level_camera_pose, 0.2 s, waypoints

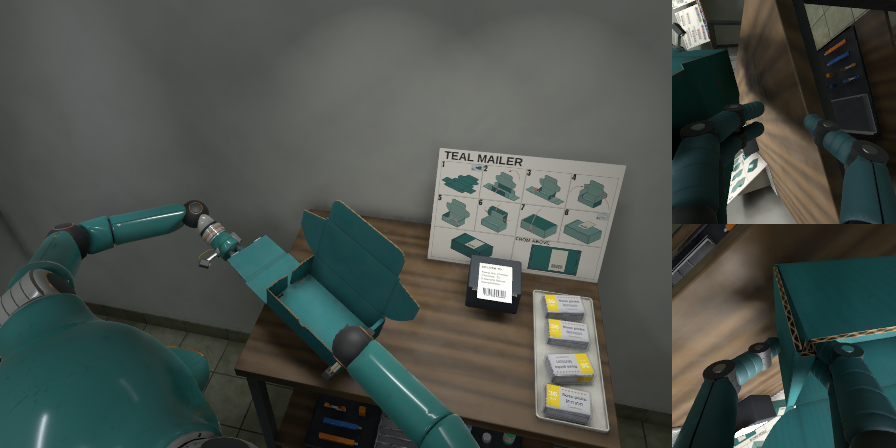R -3 923 660, 4 82 58, -70 -39 60, 3, tips 0 -10 145, 12 10 147, -12 11 146. L -251 944 893, 68 50 -54, -29 86 42, 40, tips 0 29 146, 12 -27 147, -12 -28 146. Base. Camera 1791, -4 65 76, 100 6 0
R499731415504582558430461560003t500500500i500500500m500500500 L437736473568550446471586542040t500500500i500500500m500500500 B500500500

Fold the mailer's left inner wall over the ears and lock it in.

R499737415522589541425488565001t500521489i500479489m500481490 L437736473568550446471586543040
